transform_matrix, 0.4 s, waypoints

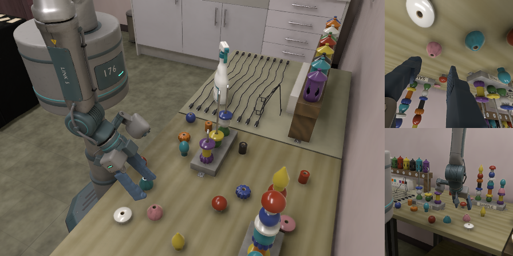R 463 -244 96, 55 20 -81, -26 96 6, 58. Base. Camera 829 -688 731, -36 69 -62, 89 46 0
matrix: -0.797 -0.256 0.546 0.463 -0.176 0.965 0.196 -0.244 -0.577 0.060 -0.814 0.096; gripper: 0.058
base: 0.000 0.000 0.000

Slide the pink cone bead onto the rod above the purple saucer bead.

matrix: -0.794 -0.256 0.552 0.467 -0.184 0.966 0.183 -0.268 -0.579 0.043 -0.814 0.074
